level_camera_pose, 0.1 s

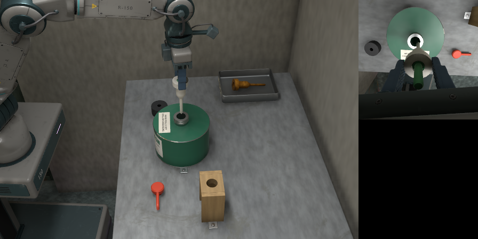R -22 714 932, -1 100 0, 18 0 -98, 42. Camera 993, -2 68 73, 100 3 0
R495679483499600500518500402042

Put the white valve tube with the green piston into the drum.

R494681485499600500518500402032
